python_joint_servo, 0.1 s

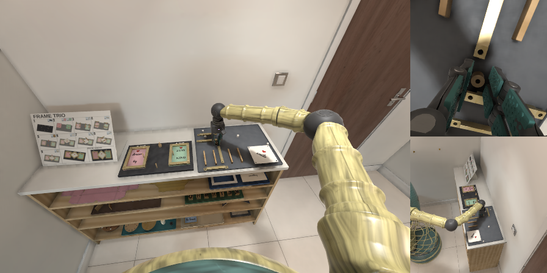R joints 88 35 76 78 92 75 45, 877 -200 33, 0 1 -100, 3 100 1, 26. Torso joints 715. Base. Head -9 40. Camera 134 -14 722, 75 -11 -65, -15 -99 0
arm.servo_j([1.542, 0.613, 1.320, 1.370, 1.609, 1.303, 0.783])
arm.gripper.move(0.026)
torso.move(0.715)
base.move(0.000, 0.000, 0.000)
head.move(-0.149, 0.705)

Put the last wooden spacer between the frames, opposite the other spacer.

arm.servo_j([1.535, 0.612, 1.316, 1.367, 1.605, 1.294, 0.782])
head.move(-0.147, 0.704)
